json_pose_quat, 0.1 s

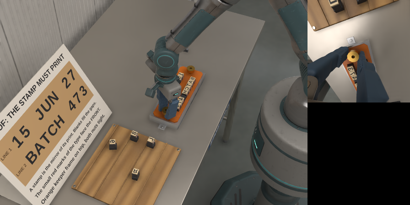R 497 3 51, 1 1 -100, 60 -80 0, 29. Base. Camera 446 913 1129, 6 -65 -76, -100 -10 0
{"arm": {"position": [0.497, 0.003, 0.051], "rotation": [0.003, -0.949, -0.314, -0.007], "gripper": 0.029}, "base": [0.000, 0.000, 0.000]}

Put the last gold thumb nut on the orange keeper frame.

{"arm": {"position": [0.494, 0.001, 0.051], "rotation": [0.003, -0.984, -0.179, -0.002], "gripper": 0.015}}
